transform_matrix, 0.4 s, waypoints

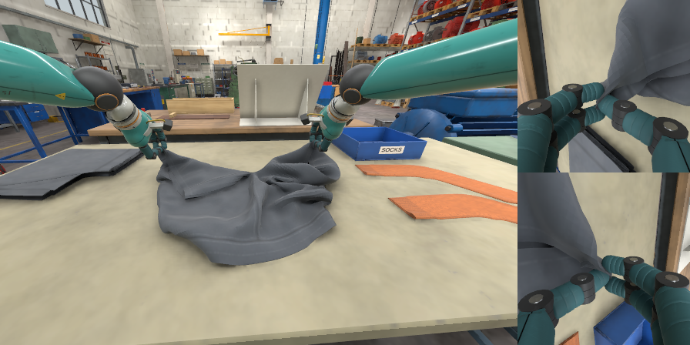R 745 -225 92, 71 1 -70, 70 -1 71, 0, tips 0 -4 141, 12 6 144, -12 8 145. L 738 250 84, 70 0 -71, -71 0 -70, 0, tips 0 4 142, 12 -8 145, -12 -5 144. Base. Head -4 27. Camera 199 -6 269, 89 -6 -45, -7 -100 0
right matrix: -0.003 0.702 0.712 0.745 1.000 -0.005 0.010 -0.225 0.010 0.712 -0.702 0.092; gripper: 0.000; thumb: 0.000 -0.004 0.141; index: 0.012 0.006 0.144; middle: -0.012 0.008 0.145
left matrix: 0.002 -0.711 0.704 0.738 -1.000 -0.001 0.001 0.250 0.000 -0.704 -0.711 0.084; gripper: 0.000; thumb: 0.000 0.004 0.142; index: 0.012 -0.008 0.145; middle: -0.012 -0.005 0.144
base: 0.000 0.000 0.000
head: -0.070 0.471

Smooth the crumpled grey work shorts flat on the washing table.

right matrix: -0.002 0.744 0.668 0.748 1.000 -0.008 0.013 -0.226 0.015 0.668 -0.744 0.089; thumb: 0.000 0.002 0.137; index: 0.012 0.001 0.141; middle: -0.012 0.001 0.141
left matrix: 0.002 -0.710 0.704 0.738 -1.000 -0.001 0.001 0.250 0.000 -0.704 -0.710 0.085; thumb: 0.000 -0.018 0.128; index: 0.012 0.012 0.134; middle: -0.012 0.012 0.135
